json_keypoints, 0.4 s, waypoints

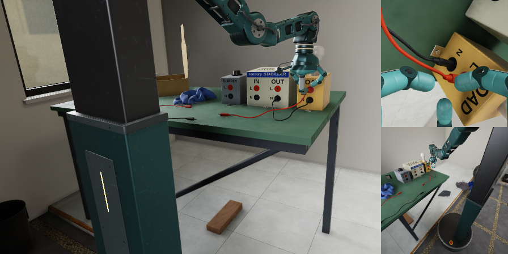R 633 -147 100, 51 6 -86, 85 9 51, 26, tips 0 -21 137, 18 11 137, -19 11 136. Base. Camera -435 -523 305, 70 65 -30, 66 -74 -8
{"arm": {"points": [571.4, -155.0, 202.7, 612.8, -149.5, 87.8, 652.2, -145.3, 111.5], "thumb": [0.0, -21.3, 136.9], "index": [18.4, 10.6, 136.8], "middle": [-18.6, 10.8, 136.2]}, "base": [0.0, 0.0, 0.000]}

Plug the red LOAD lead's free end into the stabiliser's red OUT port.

{"arm": {"points": [573.6, -108.9, 219.7, 610.1, -104.6, 103.2, 646.0, -84.4, 124.4], "thumb": [0.0, -21.1, 136.8], "index": [18.1, 11.0, 136.9], "middle": [-18.5, 11.1, 136.0]}, "base": [0.1, 0.0, 0.000]}
